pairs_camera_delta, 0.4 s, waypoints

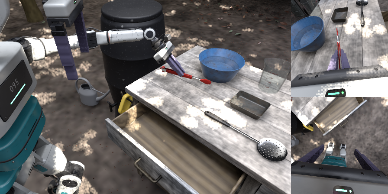R -181 -100 582, 1 76 65, 0 65 -76, 128. L 189 -126 1123, 65 72 24, -48 64 -60, 11. Camera 1552, -1 -76 -65

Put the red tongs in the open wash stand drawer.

R: position x=+0 y=+0 z=+0 | L: position x=-44 y=+22 z=-67 rotation rx=-0.5 ry=+2.2 rz=+3.6 grip=-6
